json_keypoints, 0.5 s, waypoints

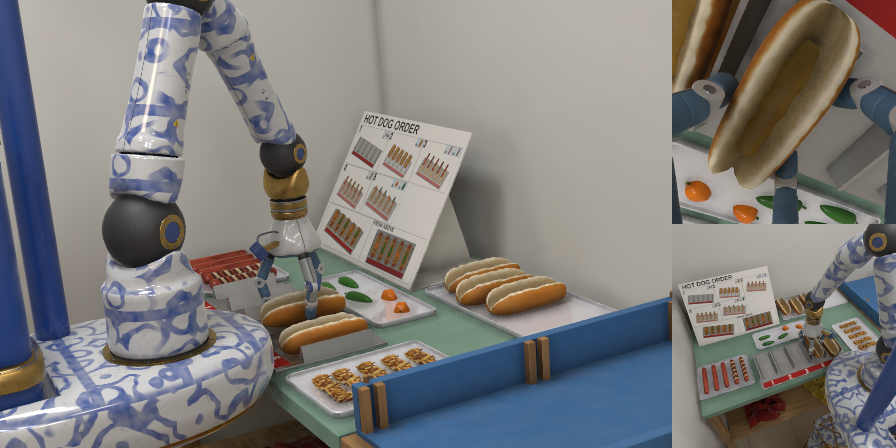R 332 143 49, 0 -1 -100, -2 100 -1, 62, tips 0 -41 147, 32 20 147, -32 21 146. Base. Camera -297 -1445 609, 40 89 -24, 90 -43 -9
{"arm": {"points": [332.7, 144.3, 169.4, 333.5, 102.2, 49.7, 331.4, 184.3, 49.0], "thumb": [0.0, -41.3, 147.1], "index": [31.6, 20.4, 146.6], "middle": [-32.3, 20.7, 146.4]}, "base": [0.0, 0.0, 0.000]}

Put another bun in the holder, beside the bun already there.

{"arm": {"points": [332.7, 144.5, 159.8, 333.7, 100.9, 40.1, 331.7, 186.3, 39.4], "thumb": [0.0, -42.4, 147.0], "index": [36.8, 20.9, 146.9], "middle": [-37.3, 21.2, 146.9]}, "base": [0.1, 0.1, 0.000]}
